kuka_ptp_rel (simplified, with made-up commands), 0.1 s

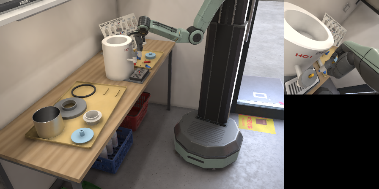R joints 48 20 95 -49 -110 68, 300 -478 1014, -15 -4 -99, -72 -68 14, 18, tips 15 31 148, 23 81 150, 8 54 84, -13 50 75. Torso joints 772. Base. Camera 1676 371 1683, -71 -44 -55, -50 86 -4

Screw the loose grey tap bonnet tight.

GRIP(18.9)
SET_thumb({thumb_x -1.5, thumb_y -6.6, thumb_z 0.6})
SET_index({index_x -0.3, index_y 6.0, index_z 0.9})
